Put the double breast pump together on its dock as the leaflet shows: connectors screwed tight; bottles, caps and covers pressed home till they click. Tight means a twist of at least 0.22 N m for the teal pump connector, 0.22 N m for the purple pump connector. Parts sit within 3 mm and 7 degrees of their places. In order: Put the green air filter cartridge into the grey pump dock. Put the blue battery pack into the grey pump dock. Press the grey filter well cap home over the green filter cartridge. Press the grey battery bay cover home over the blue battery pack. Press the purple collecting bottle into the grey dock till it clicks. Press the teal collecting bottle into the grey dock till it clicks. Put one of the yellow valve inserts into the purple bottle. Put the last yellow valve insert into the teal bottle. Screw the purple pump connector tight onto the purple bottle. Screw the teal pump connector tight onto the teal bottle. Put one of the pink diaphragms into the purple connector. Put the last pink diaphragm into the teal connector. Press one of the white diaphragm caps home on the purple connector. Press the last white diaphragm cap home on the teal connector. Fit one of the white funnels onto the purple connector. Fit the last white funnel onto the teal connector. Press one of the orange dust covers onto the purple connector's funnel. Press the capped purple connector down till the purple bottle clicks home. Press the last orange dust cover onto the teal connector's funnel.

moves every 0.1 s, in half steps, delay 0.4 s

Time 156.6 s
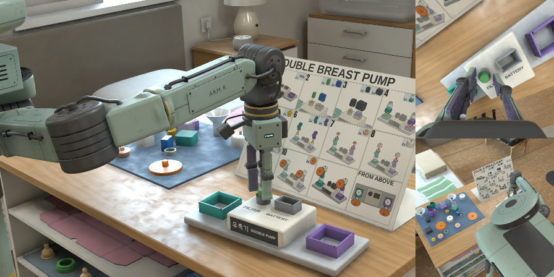C521 R520634534500600501524501403035e447584482

R452484594500476500500e520486521
R450494600500474500500e526492525
R449500603500474500500e531494529
R448500605500474500503e534492536
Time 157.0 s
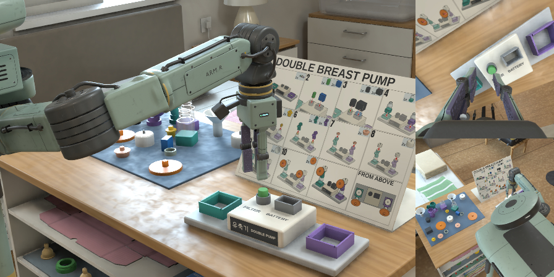C521 R517624541500600501530501405035e448579483

R447500603500474500503e537492542
R449500603501474502500e540490547
R447500603501474502500
R447500603501476502500
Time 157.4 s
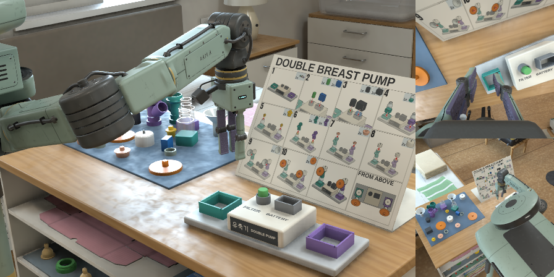C521 R506623562500600501548500412035e453577489

R449500603502476499500e541488567
R447500603502474499500e540486574
R448500601500474500500e540492578
R450500600501476502500e537492585
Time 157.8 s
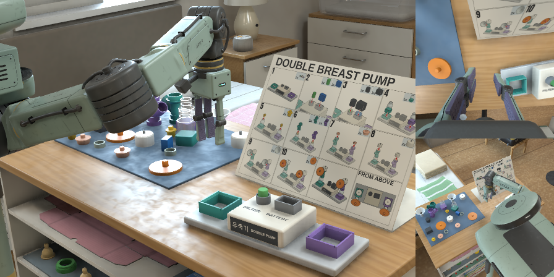C521 R495623584500600500563500423038e461574499

R450500604501476502500e533492591
R449500603502474499503e529494595
R449504603502472499503e525498597
R450510600502472499500e519500598
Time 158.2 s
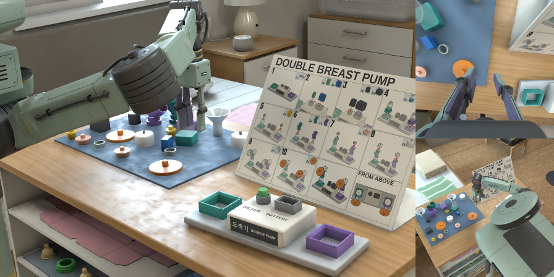C521 R484623606500600500577500436038e470572515

R454528594500474500500e516510593
R460544579500478500500e514522580
R475552551503486501500e510526551
R486550525e507524523
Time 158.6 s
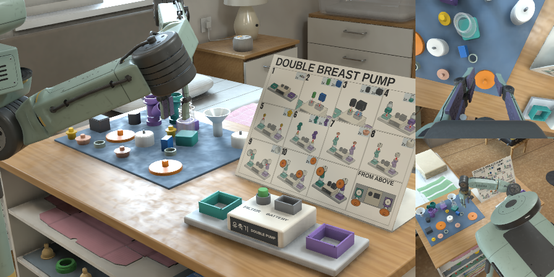C521 R473623628500600500588500452041e477570535

R495534507502498499500
hold
hold
hold
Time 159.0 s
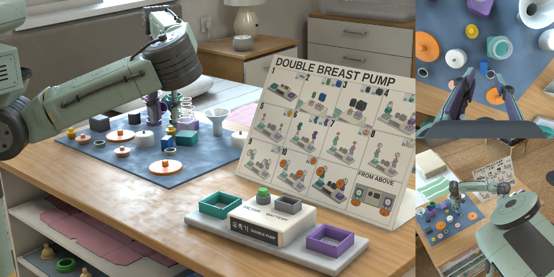C521 R466632643500600500594500465041e480574553

hold
hold
hold
R502520499
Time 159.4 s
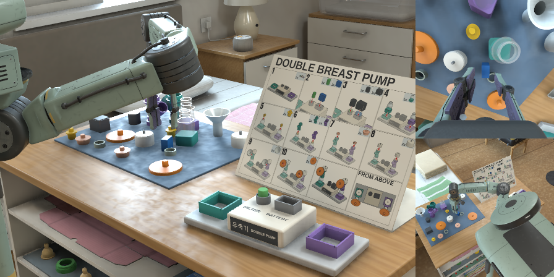C521 R465635643500600500594500465041e480576554

R504540498501502502500
R504546498
R502540499
R500524500e501504502
hold
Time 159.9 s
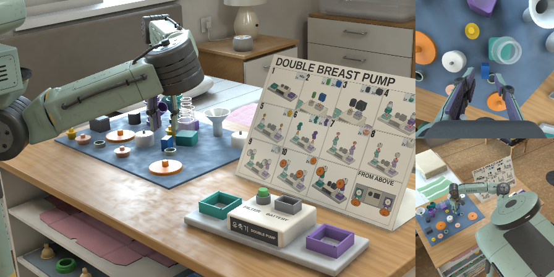C521 R465638643500600500594500465041e480576554

hold
R499500498500500500469
hold
hold
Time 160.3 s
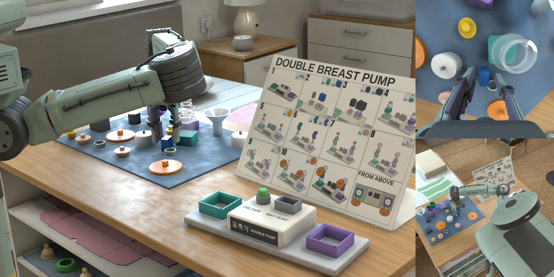C521 R466645643500600500593501464041e482581553

hold
hold
hold
hold
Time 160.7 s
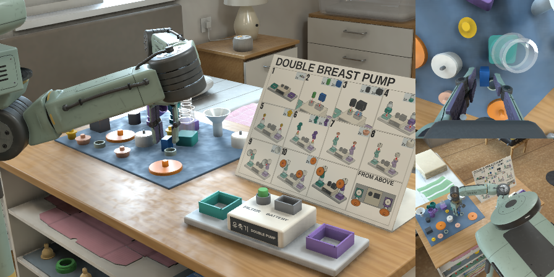C521 R466645643500600501593501464033e481580553

hold
hold
hold
hold
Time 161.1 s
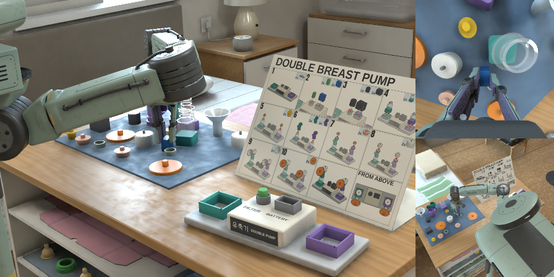C521 R466645643500600501593501464020e481580553

hold
R503470496500498500500
R509444486500496500500
R525440456499488498500
R539456428498478501500e492488428
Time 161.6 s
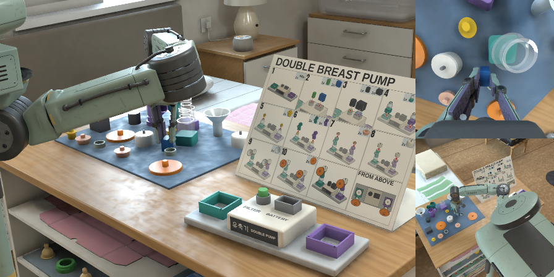C521 R466645643500600501593501464019e481580553

R551472411498472501500e491500408
R554482405500470500500e487510405
R555486402500468500500e482514404
R556486399498470501500e477514408
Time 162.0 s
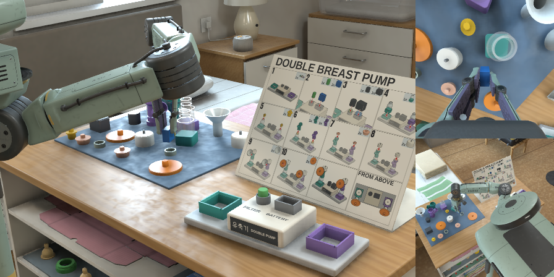C521 R468636639500600501595500468019e481577549

R556486399498470501500e474516414
R555486402498470501500e471518418
R554488405497472499500e470516428
R555486402499470498500e464510431
